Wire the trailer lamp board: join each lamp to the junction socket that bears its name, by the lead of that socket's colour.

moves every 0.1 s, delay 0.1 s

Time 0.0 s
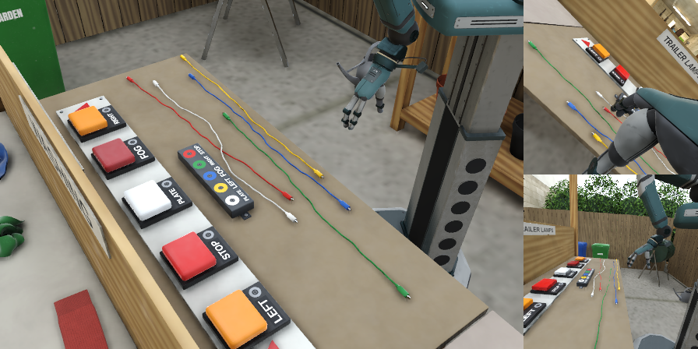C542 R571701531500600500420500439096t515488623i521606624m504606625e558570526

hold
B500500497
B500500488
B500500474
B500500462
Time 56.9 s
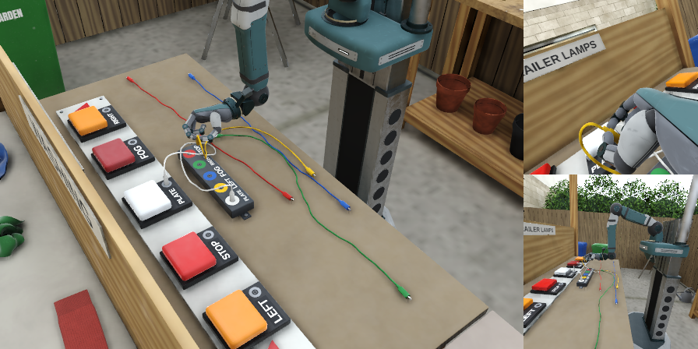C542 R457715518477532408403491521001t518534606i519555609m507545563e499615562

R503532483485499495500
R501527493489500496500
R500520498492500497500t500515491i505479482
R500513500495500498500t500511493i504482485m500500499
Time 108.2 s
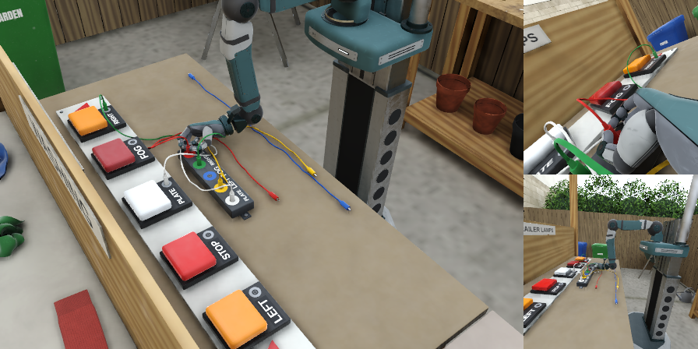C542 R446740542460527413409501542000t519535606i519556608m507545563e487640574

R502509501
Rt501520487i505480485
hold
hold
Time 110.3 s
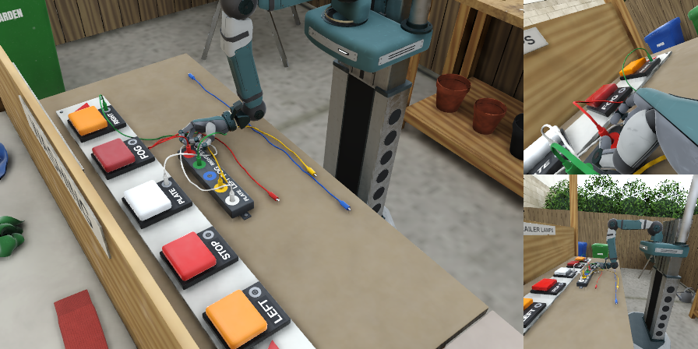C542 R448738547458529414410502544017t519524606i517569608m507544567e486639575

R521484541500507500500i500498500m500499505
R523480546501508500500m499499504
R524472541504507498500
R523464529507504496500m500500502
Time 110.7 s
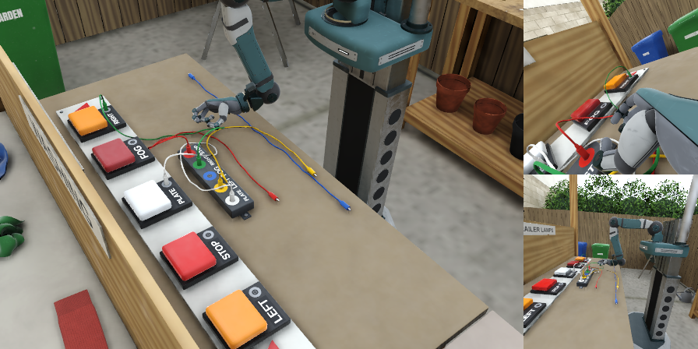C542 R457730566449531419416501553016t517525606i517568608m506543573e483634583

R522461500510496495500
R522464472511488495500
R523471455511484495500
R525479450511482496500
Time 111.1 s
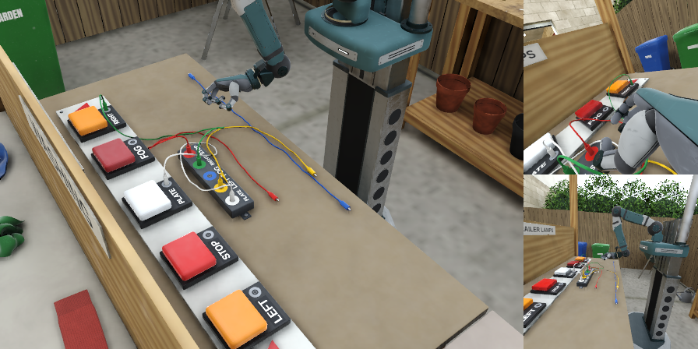C542 R467715563459546421411500546016t517525606i517568608m506543574e488613583

R526487447511480496500
R528493447511480497500
R533500450511480497500
R538507454512480497500
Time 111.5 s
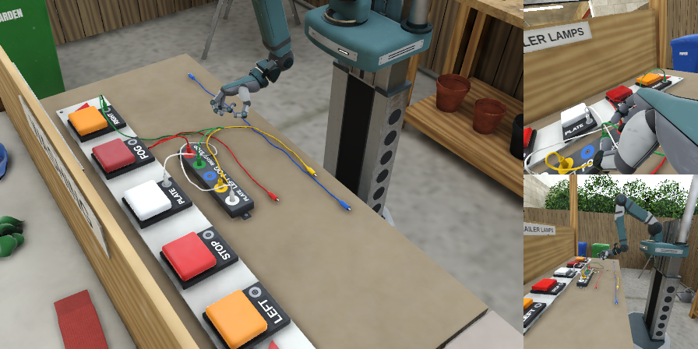C542 R479711542484560422402499519016t517525606i517568608m506543574e502596572

R539516457511480498500
R537525460510481499500
R533535464510483499500
R527542469509485499500
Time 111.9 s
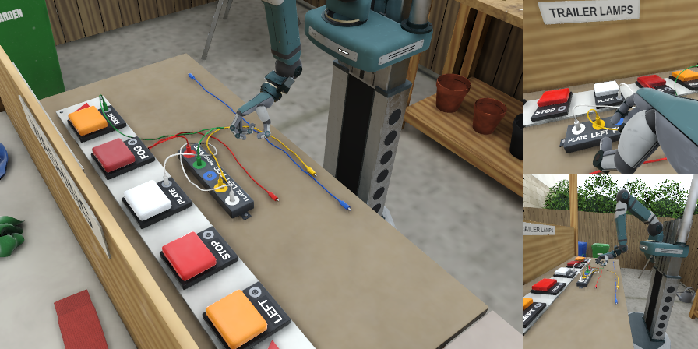C542 R496720525507573431400500491016t517525606i517568608m506543574e513595560

R519543477508488500500
R512539483506492500500
R508532489504495500500
R505524493503496500500
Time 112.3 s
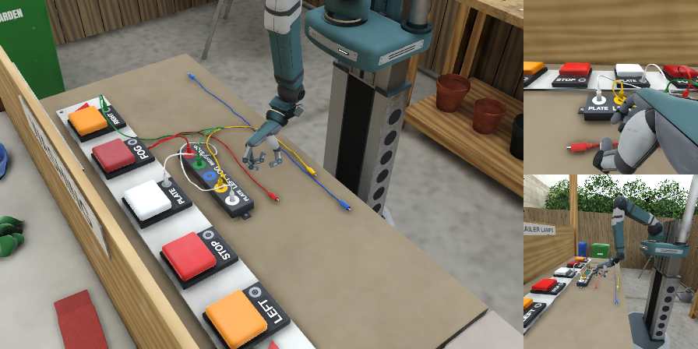C542 R503737516517579442403503476016t517525606i517568608m506543574e516608549

R502517495
R501511497501499500500
hold
hold
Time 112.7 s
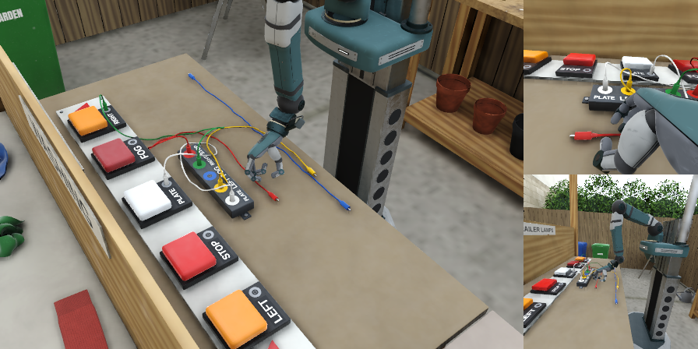C542 R505744515518581444404503473016t517525606i517568608m506543574e516615546

hold
hold
hold
R500500501
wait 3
R503501493500499500500
R505502486500497500500
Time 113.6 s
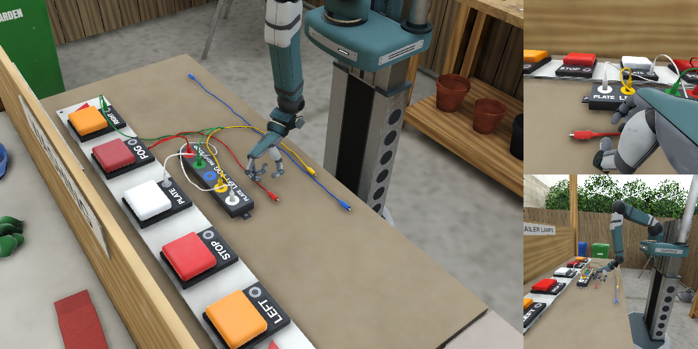C542 R505744515518581444404503473016t517525606i517568608m506543574e516615546

R506505482501496500500
R506508481501496500500
R504511485
R503512491500499499500
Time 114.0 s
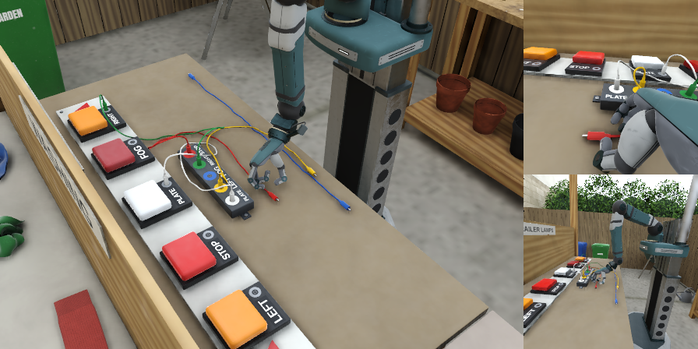C542 R507746508521581446405503468016t517525606i517568608m506543574e519617543

R502510496
R501507499
R500504500
hold
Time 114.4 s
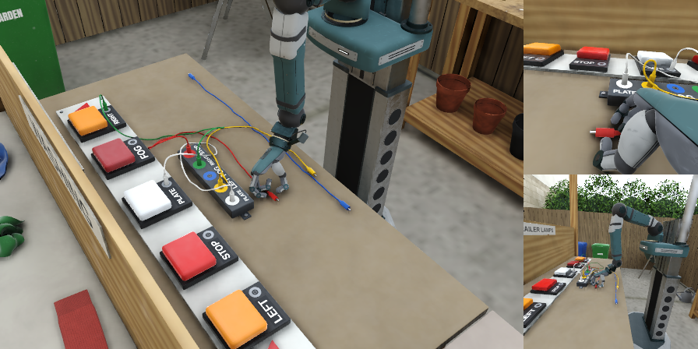C542 R508751506523581446406504467016t517525606i517568608m506543574e519621542

hold
hold
Rt500505500i500495500
hold
Ri501495500
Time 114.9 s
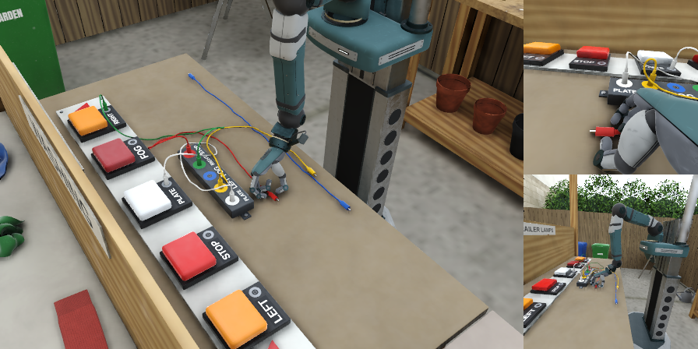C542 R508751505523581446406504467013t517527606i517566608m506543574e519621542

Ri501495500
Rt501501500i501495500
Rt500497500i500495500
Ri500495500
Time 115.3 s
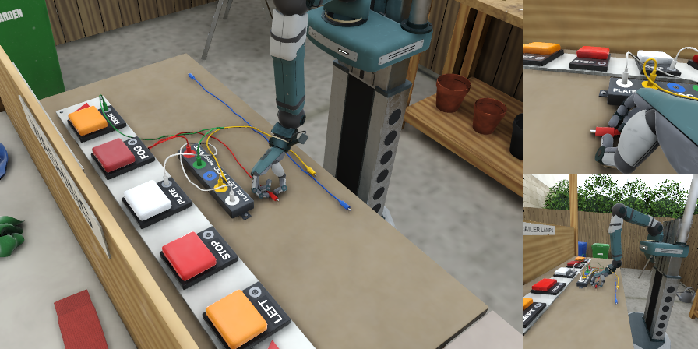C542 R508751505523581446406504467006t518530606i518560608m507543574e519621542

Ri501495500
Ri501495500
Ri501495500
Rt500502500i500498499
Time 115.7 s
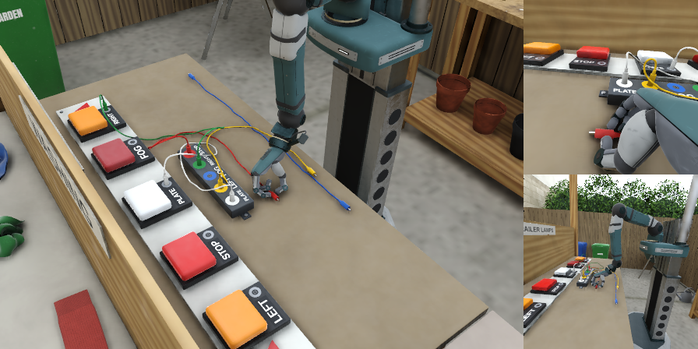C542 R508751505523581446406504467007t517527606i519554608m507543574e519621542

Rt501510497i501493495m500500497
Rt502518493i503486490
Rt502522488i504481485m500500497
Rm500500497
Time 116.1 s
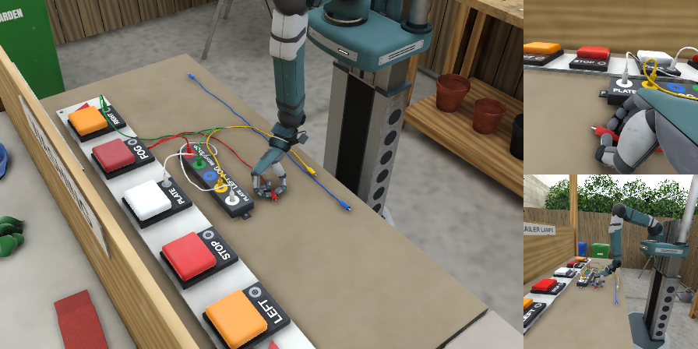C542 R508751506523581446406504467003t518531607i519554608m507543572e519621542

Rt502522485i505478483m500500497
R500501500t502522485m500500497
Rm500500497
hold
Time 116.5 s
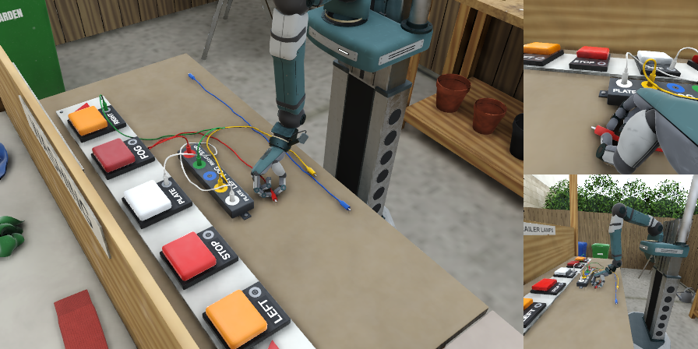C542 R508751506523581446406504467002t518532608i519554609m507544569e519621542

R500496499501498502500m500500497
R500488499502496504500
R499477498502494507500m500500497
R497467496504491510500
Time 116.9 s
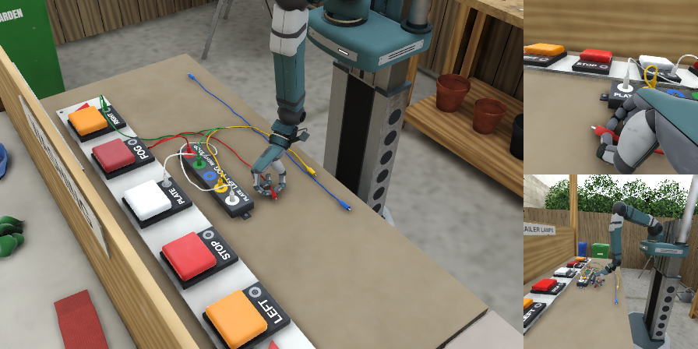C542 R508747505522583448407501463001t518532609i519554609m507544565e520619542

R494461492506488513500
R491458488507485516500m500501499
R488460484508484517500
R485464481508484518500
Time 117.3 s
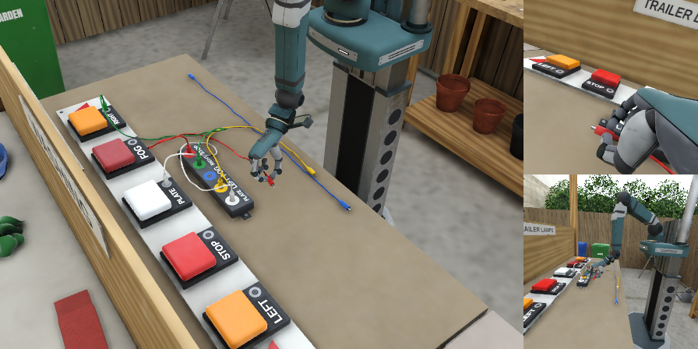C542 R504731502512590459417486445002t518533609i519554609m507544563e523603547

R482468478508484518500
R481472477508485518500
R480476477508485518500
R479480476508485519500
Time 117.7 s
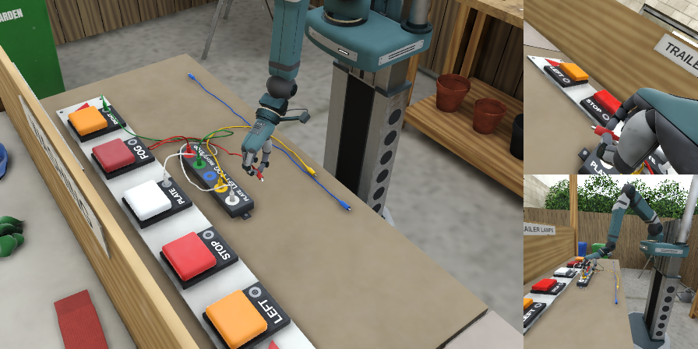C542 R496718493495596471438474426002t518533609i519554609m507544563e526592553

R479483476508485519500
R480486477508485519500
R480490477508485519500
R480494477509486519500t501521484i505477482
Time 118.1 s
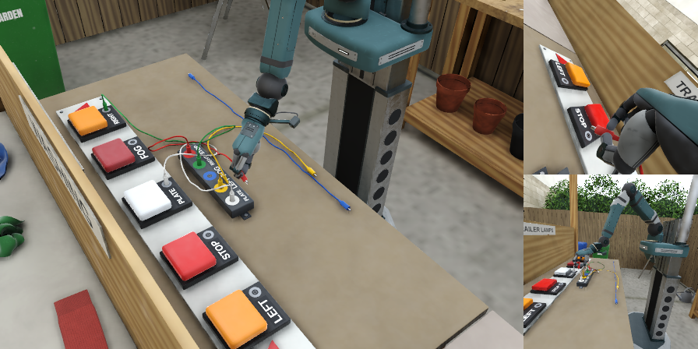C542 R486711483473594479465470411002t518533609i519554609m507544563e527590554

R479498477509486519500
R480500477508486519500
R481505478508486519500
R481509479509486520500
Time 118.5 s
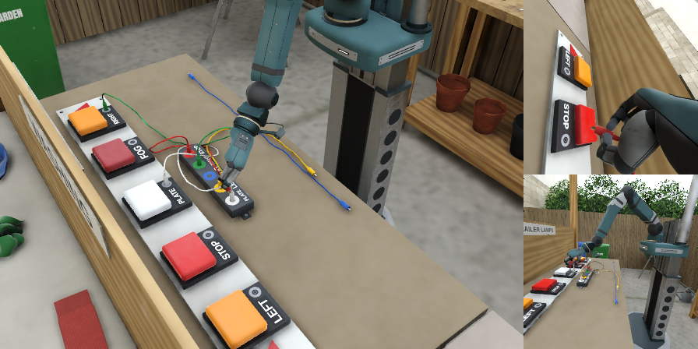C542 R477710473451586483492476403002t518532609i519554609m507544563e526595551

R483516482509486520500
R486522484508487520500
R489527487508488518500
R493529491507489516500
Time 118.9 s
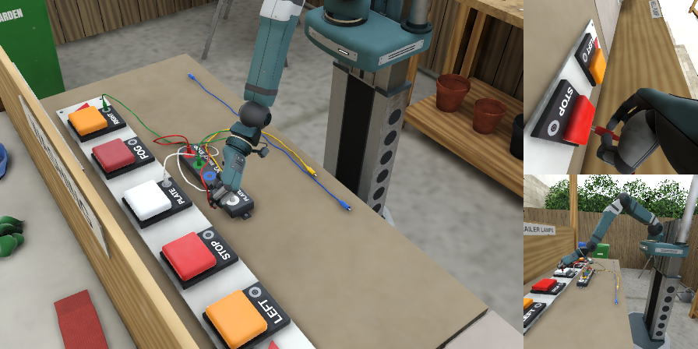C542 R469718465432571481517490402002t518533609i519554609m507544563e523606546

R496528495506491514500
R498526498504493510500
R500521499503495507500
R501514500502497505500
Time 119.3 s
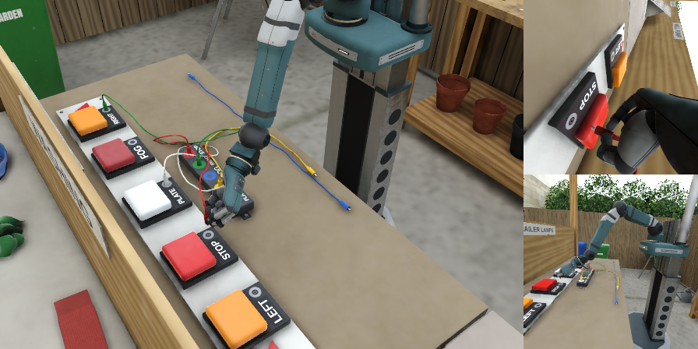C542 R467729463422559478529503404002t518533609i519554609m507544563e521618542

R500508500
R500503500500499501500
hold
hold
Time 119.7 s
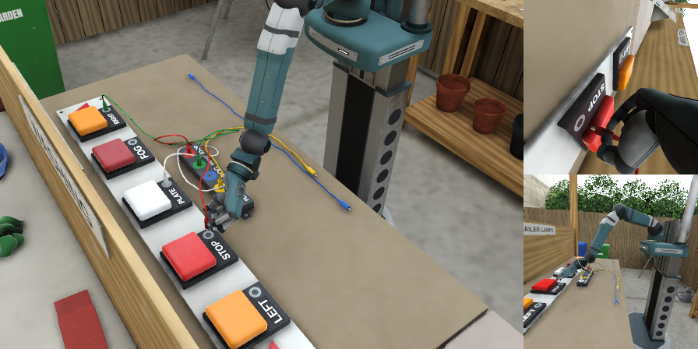C542 R467732463420556477531505405002t518533609i519554609m507544563e520622541

hold
R500503501499501499500t501521483
R499507501
R499508501
R500506501
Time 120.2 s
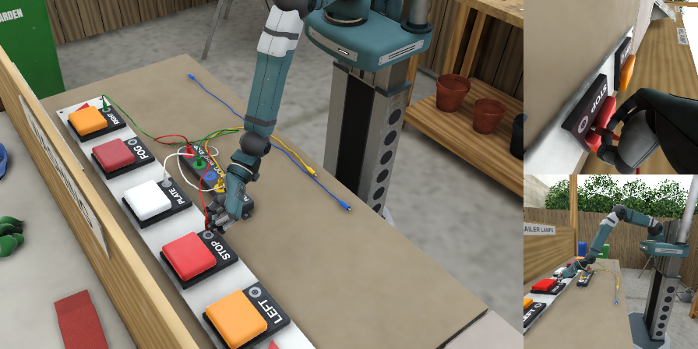C542 R467734463421556477531504405002t518533609i519554610m507544563e520623541

R500505500
R500505500
R500504500
R500504500
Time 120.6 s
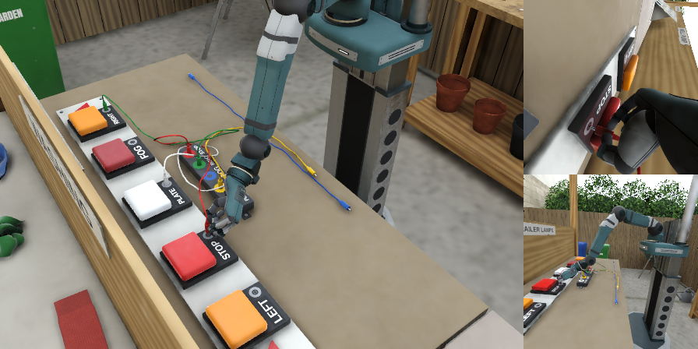C542 R467736463421556477531504405002t518533609i519554610m507544563e520626540

R500504501
R500504501
R500505502
R500507503
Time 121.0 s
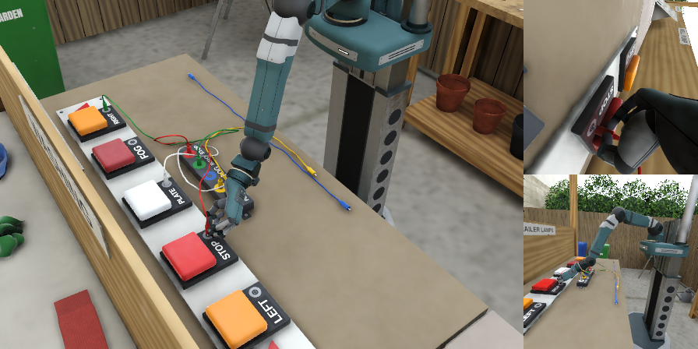C542 R467737463421556477531504405001t518533608i519555610m507544563e520627540

R500509503
R500511503
R500511503
R500512502
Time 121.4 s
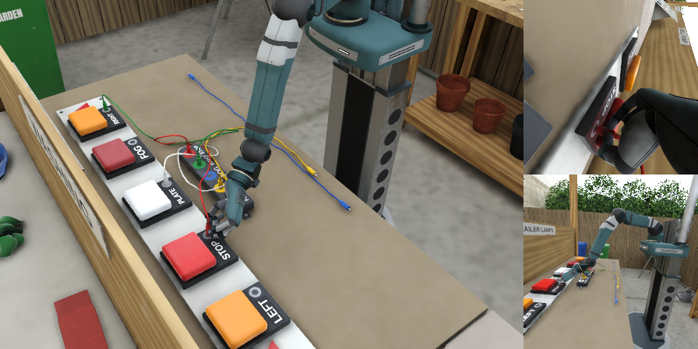C542 R467739463420556476531503405001t517534607i518555611m507544563e520629540

R500511502
R501510503t502519486
R501511503501500499500
Rt505519486i506476480
